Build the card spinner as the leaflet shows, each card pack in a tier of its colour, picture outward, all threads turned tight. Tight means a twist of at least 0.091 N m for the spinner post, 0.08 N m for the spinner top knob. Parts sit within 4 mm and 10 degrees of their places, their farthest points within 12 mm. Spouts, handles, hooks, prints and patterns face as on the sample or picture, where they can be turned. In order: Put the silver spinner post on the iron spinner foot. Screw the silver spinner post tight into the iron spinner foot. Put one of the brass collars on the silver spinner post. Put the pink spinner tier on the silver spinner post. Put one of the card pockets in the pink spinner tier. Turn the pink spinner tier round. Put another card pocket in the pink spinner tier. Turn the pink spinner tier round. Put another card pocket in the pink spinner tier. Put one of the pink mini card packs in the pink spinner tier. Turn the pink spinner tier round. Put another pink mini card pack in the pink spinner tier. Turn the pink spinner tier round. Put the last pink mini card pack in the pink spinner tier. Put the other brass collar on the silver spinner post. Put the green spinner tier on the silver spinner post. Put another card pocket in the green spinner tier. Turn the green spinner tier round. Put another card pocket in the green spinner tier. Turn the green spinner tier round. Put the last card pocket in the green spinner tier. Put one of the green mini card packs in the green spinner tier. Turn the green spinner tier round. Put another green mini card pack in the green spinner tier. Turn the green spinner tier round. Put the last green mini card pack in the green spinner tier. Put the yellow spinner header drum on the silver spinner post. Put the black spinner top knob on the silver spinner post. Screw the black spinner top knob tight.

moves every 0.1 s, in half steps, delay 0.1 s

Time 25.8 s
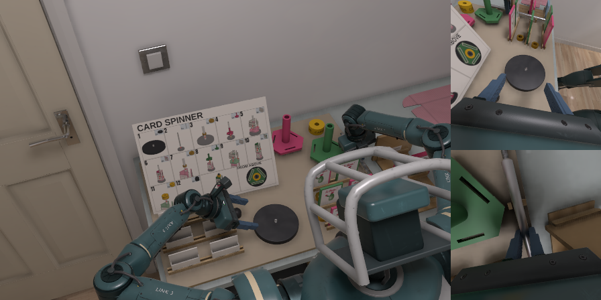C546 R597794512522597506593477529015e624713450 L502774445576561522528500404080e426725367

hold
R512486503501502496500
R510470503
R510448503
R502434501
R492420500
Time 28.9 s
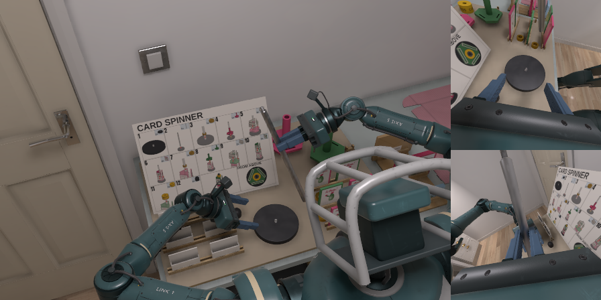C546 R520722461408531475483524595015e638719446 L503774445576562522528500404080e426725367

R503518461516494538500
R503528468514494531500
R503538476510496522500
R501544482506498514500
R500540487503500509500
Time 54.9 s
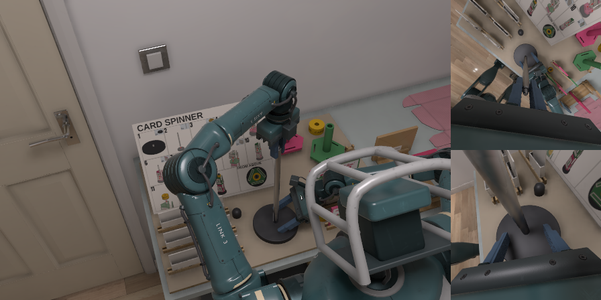C546 R522791451428569492489500599070e632731447 L520716450500600500575500566015e472662391

L499502498500608500500
L499502496500608500500
L499502496500610500500
L499502498500610500500
L499502498500608500500e488522511
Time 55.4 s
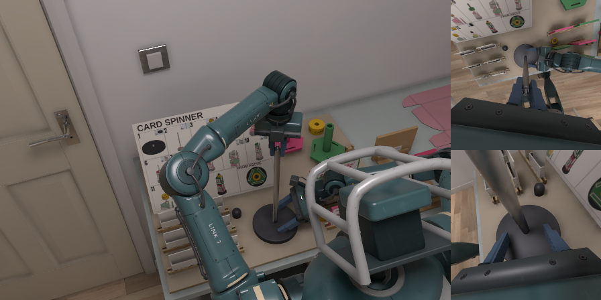C546 R522791451428569492489500599070e632731447 L520716450500600500597500474015e468668395

L497502497500608500500
L497502497500608500500
L497502497500608500500
L497502497500608500500e493520510
L497502497500610500500
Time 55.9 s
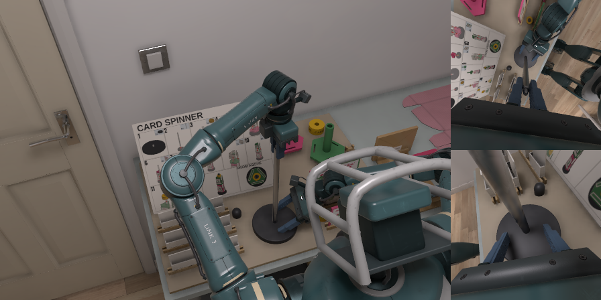C546 R522791451428569492489500599070e632731447 L520716450500600500533500405015e466675399

L496502499500610500500
L496502499500608500500
L496502499502608501500e494516507
L496502499502608501500
L496502499502608501500e495500496
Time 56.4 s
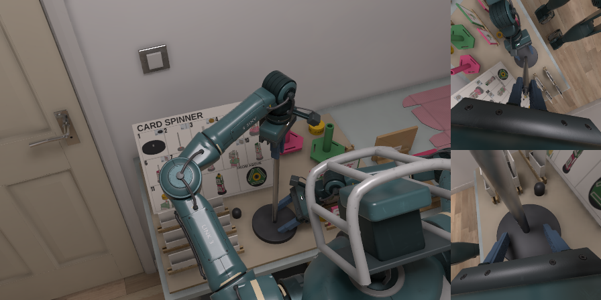C546 R522791450428569492489500599070e632731447 L520716450500600500439500421015e465680402

L498502499502608501500
L498502499502606501500e499498498
L498502501500588500500e499492496
L499502502500562500500
L500502500500534500500
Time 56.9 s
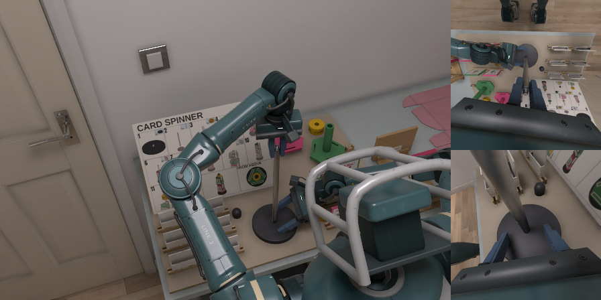C546 R522791450428569492489500599070e632731447 L520716450500600500400500496015e465679401

hold
hold
L500502500500500500511
hold
hold
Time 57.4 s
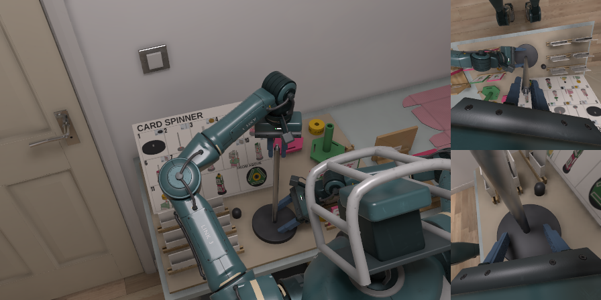C546 R522791450428569492489500599070e632731447 L520716449500600500400500506025e465680402

hold
L499500502500496500500
L499500502500478500500
L499502502500456500500
R502512499 L499502502500428500500
R502510499 L499500502500406500500e503478488
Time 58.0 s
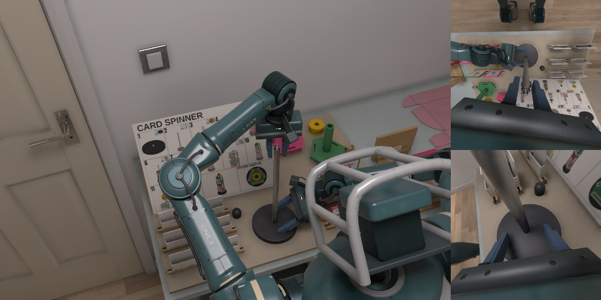C546 R522791450428569492489500599070e632731447 L520716449500600500401500489026e465679401

L499500502501396498500
L500500500501394498500
L499500502498394499500e506478487
L499500502498394499500
L502500501500394500500
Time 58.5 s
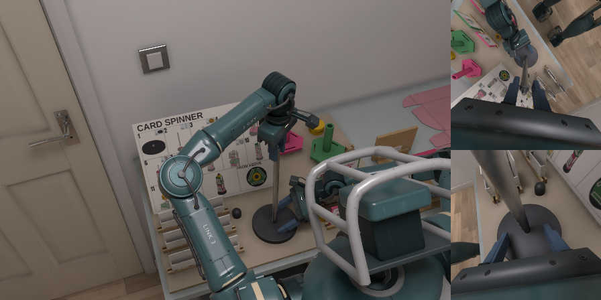C546 R522791450429570492489500599070e632731447 L520716450500600500449500414026e466674398

L500502500500394500500
L499502502501396498500e509476484
L500500500501396498500
L500498500498394499500
L500500500498394499500
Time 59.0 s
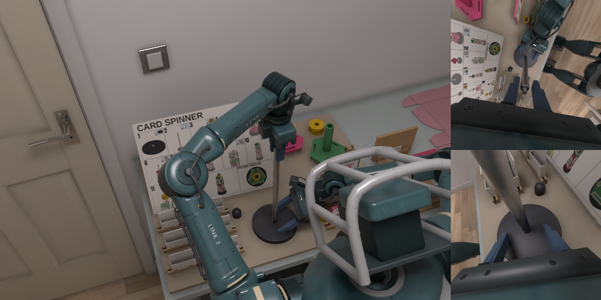C546 R522791450429570492489500599070e632731447 L520716450500600500543500410026e468668395

L499502502500394500500e515474484
L499500502500394500500
L500500500501396498500
L501500502501396498500e520474483
L500502500498394499500
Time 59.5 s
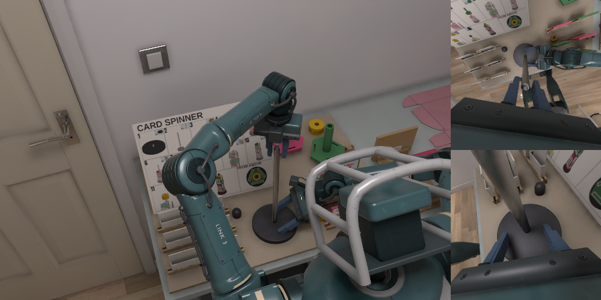C546 R522791450429570492489500599070e632731447 L520716450500600500599500486026e472662391

L500500500498394499500
L499500502498396499500
L499500502500396500500
L499500502500394500500e518486489
L500500500498394499500e505496497
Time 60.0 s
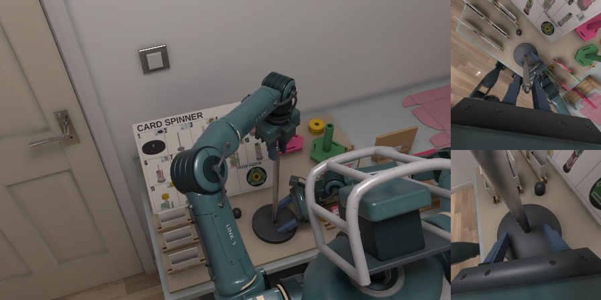C546 R522791450429570492489500599070e632731447 L520716450500600500567500574026e478655387

L499502502499394498500e502498499
L499502502500398500500e503498497
L500500500500416500500
L500500500498440499474
L500500500498468499500
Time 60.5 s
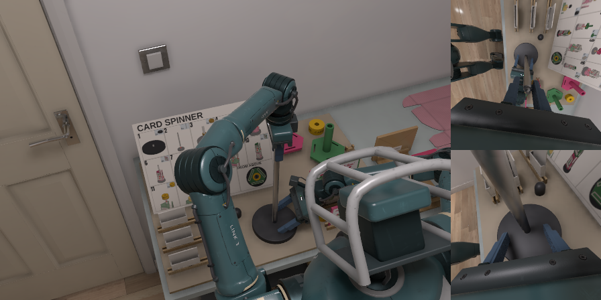C546 R522791450429570492489500599070e632731447 L520716450500600501482499598026e480654385

hold
hold
L501502496500504500500
L501502496500522500500
L501502498500546500500
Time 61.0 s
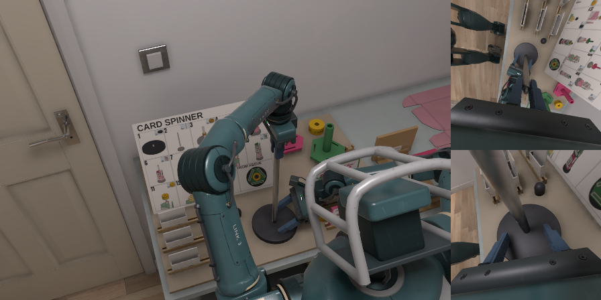C546 R522791450429570492489500599070e632731447 L520716450500600500468500595015e481653385

L501502498500576500500
L501502498500596500500
L501502498502606501500
L501502498502608501500
L501502498502610501500
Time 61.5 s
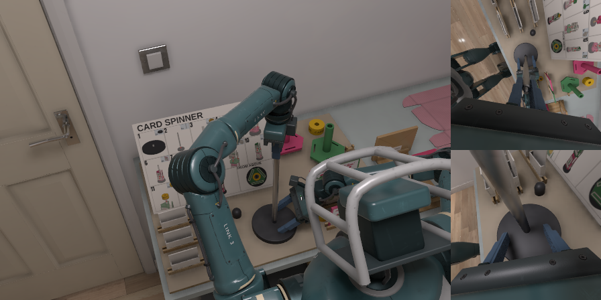C546 R522791450429570492489500599070e632731447 L520716450500600500535500594015e475658389

L501502498502610501500e480522513
L501502498500608500500
L502502499500608500500
L502502499501610498500
L501502498501610498500
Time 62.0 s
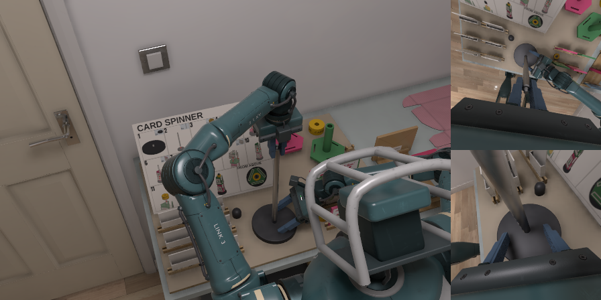C546 R522791450429570492489500599070e632731447 L520716450499600500597501523015e470665393

L502502499501608498500e486520513
L502502499500608500500
L502502499500610500500
L502502499500610500500
L502502499500608500500
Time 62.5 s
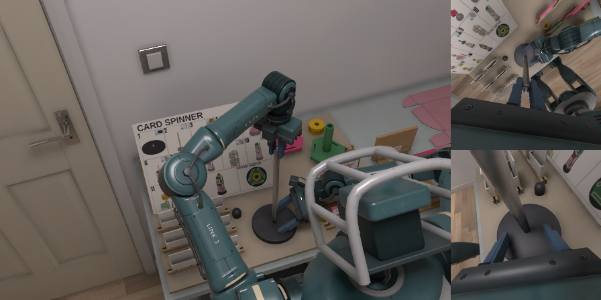C546 R522791450429570492489500599070e632731447 L520716450499600500573500432015e467671397

L502502499500608500500e491520508
L502502499500608500500
L502502499500608500500
L501502498500610500500
L501504498500610500500
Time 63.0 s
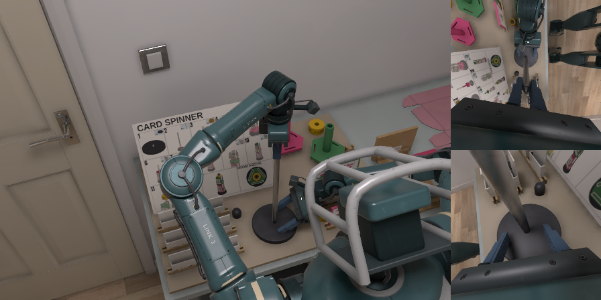C546 R522791450429570492489500599070e632731447 L520716450499600500484500401015e465677400

L501504498500608500500e495518509
L501504498500608500500
L501504496500610500500e498500499
L501504498500606500500
L501504498500588500500
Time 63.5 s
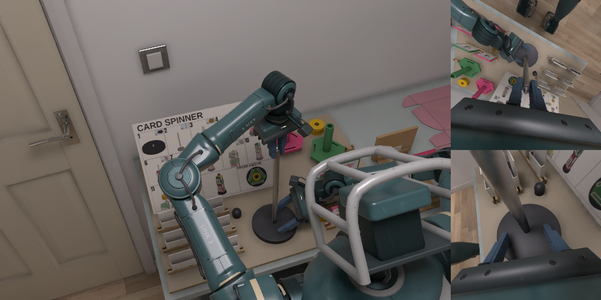C546 R522791450429570492489500599070e632731447 L520716450500600500409500458015e465680402

L501504498500564500500e498502499
L501502498500536500500
hold
hold
L501502498500502500511
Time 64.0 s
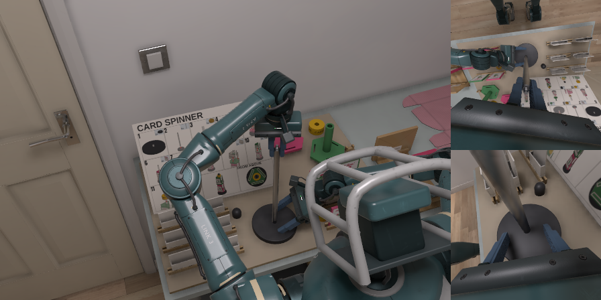C546 R522791450429570492489500599070e632731447 L520716450500600500400500505015e465680402

hold
L501502498
hold
L498502501500498500500
L499500502500478500500
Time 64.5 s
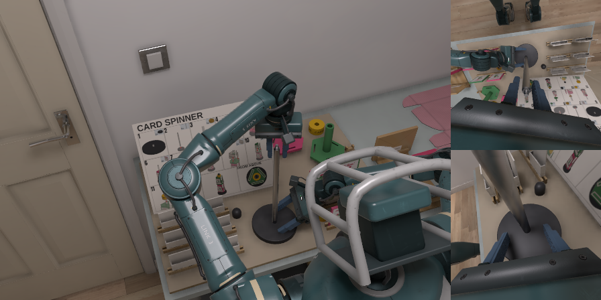C546 R522791450429570492489500599070e632731447 L520716449500600500400500505026e464680402

L499500502501452498500
L499500502501422498500e501482490
L500500500498400499500
L500500500498390499500
L500502500500388500500
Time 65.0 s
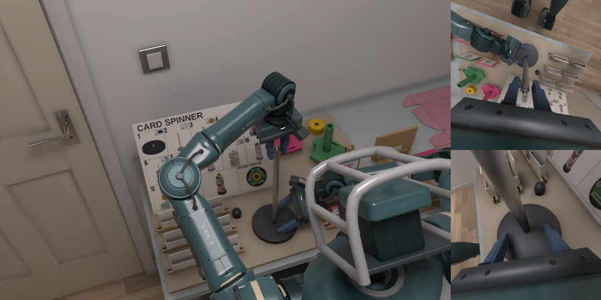C546 R522791450429570492489500599070e632731447 L520716450500600500411500453026e465677400

L499500502500388500500e505474485
L500500500499388498500
L499500502501388498500
L499502502500388500500e511476484
L502500501498388499500
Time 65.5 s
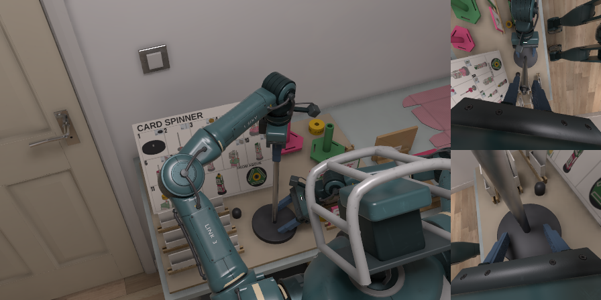C546 R522791450429570492489500599070e632731447 L520716450500600500495500400026e466672397

L502498501499388498500
L499500502500388500500e511474484
L499502502500388500500
L500500500498388499500
L500500500498388499500e520472481
